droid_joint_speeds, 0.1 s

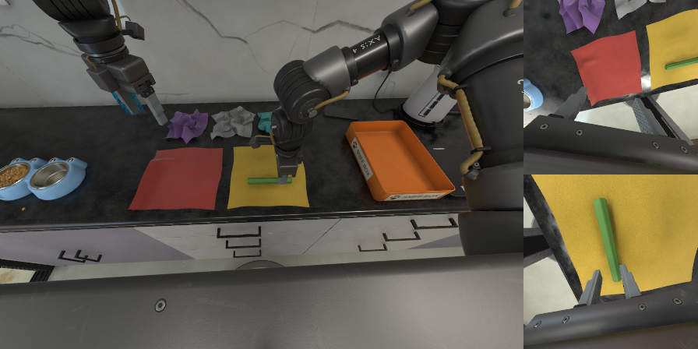R joints 112 10 -116 119 -61 9 108, 425 -85 54, 0 0 -100, 100 -2 0, 33. L joints 141 28 -128 109 -67 38 134, 486 249 256, 0 0 -100, -49 -87 0, 81. Torso joints 684. Base. Head -3 56. Camera 121 -3 518, 56 -3 -83, -5 -100 0

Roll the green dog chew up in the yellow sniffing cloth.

[0.00, 0.07, 0.01, 0.17, -0.01, -0.07, 0.08, 0.70, -0.26, -0.22, 0.26, 0.45, 0.24, -0.35, 0.06, 0.34, 0.001, 0.000, 0.000, 0.00, 0.00, 0.00]
